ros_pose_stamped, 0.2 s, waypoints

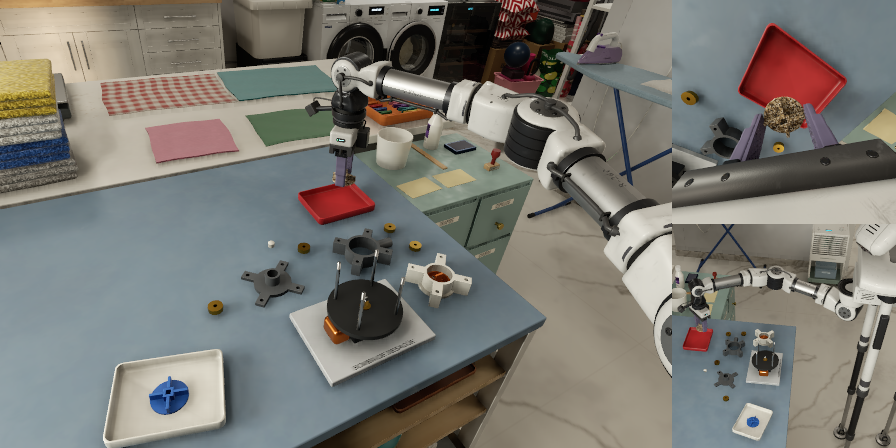R 914 52 97, -1 0 -100, 75 -67 -1, 51. Base. Camera 189 476 582, 70 -40 -60, -45 -89 7
pose: {position: {x: 0.9143, y: 0.0524, z: 0.0972}, orientation: {x: -0.912, y: -0.409, z: 0.007, w: 0.001}}
gripper: {position: 0.0505}
base: {forward: 0.0000, left: 0.0000, turn_left: 0.000}

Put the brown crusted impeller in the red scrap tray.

pose: {position: {x: 0.9172, y: 0.0520, z: 0.0744}, orientation: {x: -0.929, y: -0.371, z: 0.006, w: -0.003}}
gripper: {position: 0.0405}
base: {forward: -0.0001, left: 0.0001, turn_left: 0.000}
